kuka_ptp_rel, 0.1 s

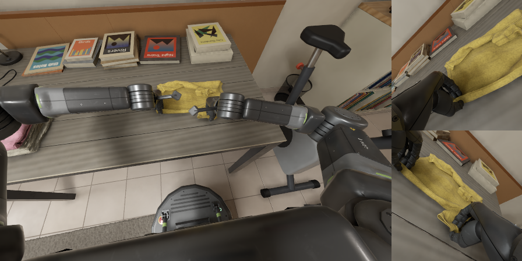R joints 69 44 -75 124 32 -87 75, 482 -146 756, 0 0 -100, 100 0 0, 14, tips 16 31 124, 21 60 125, 4 60 125, -13 58 122, -28 61 109. L joints 98 31 -107 107 44 -69 91, 551 72 756, 1 0 -100, -100 0 -1, 11, tips 15 -33 124, 21 -57 126, 4 -60 125, -12 -54 121, -28 -60 109. Torso joints 181. Base. Head -9 52. Camera 161 -26 1244, 46 -8 -88, -15 -99 1

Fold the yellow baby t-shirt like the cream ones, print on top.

R: PTP_REL {A1 0.05, A2 -0.08, A3 0.05, A4 -0.28, A5 0.07, A6 0.13, A7 -0.15}
R: GRIP(5.0)
R: SET_thumb({thumb_x -0.5, thumb_y 1.6, thumb_z 0.0})
R: SET_index({index_x 0.0, index_y -1.5, index_z 0.0})
R: SET_middle({middle_x 0.0, middle_y -1.6, middle_z 0.0})
R: SET_ring({ring_x 0.0, ring_y -1.9, ring_z 0.0})
R: SET_little({little_x -0.2, little_y -1.2, little_z 0.0})
L: PTP_REL {A1 -0.01, A2 -0.12, A3 0.06, A4 -0.28, A5 0.10, A6 0.09, A7 -0.16}
L: GRIP(1.3)
L: SET_thumb({thumb_x 0.0, thumb_y -1.1, thumb_z 0.1})
L: SET_index({index_x 0.0, index_y 1.9, index_z 0.1})
L: SET_middle({middle_x 0.0, middle_y 2.1, middle_z 0.1})
L: SET_ring({ring_x 0.0, ring_y 1.3, ring_z -0.2})
L: SET_little({little_x -0.1, little_y 1.6, little_z 0.0})
